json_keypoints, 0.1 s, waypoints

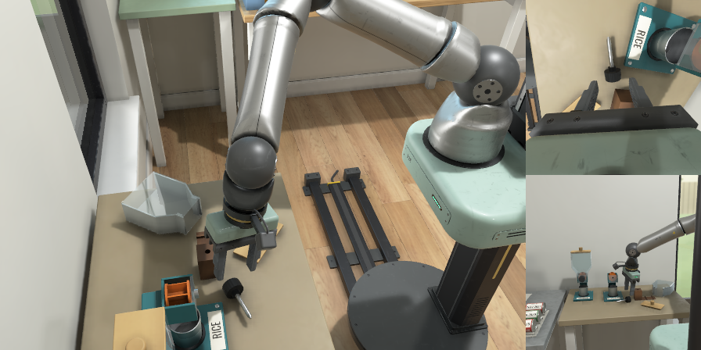R 555 202 72, 17 8 -98, 94 29 18, 52. Camera 589 720 752, -12 -73 -67, -98 17 -1
{"arm": {"points": [535.1, 192.4, 189.8, 521.2, 191.7, 65.3, 588.7, 212.3, 78.4]}}

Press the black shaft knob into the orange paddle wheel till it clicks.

{"arm": {"points": [536.6, 191.9, 184.5, 522.6, 190.7, 60.0, 590.0, 211.6, 72.9]}}
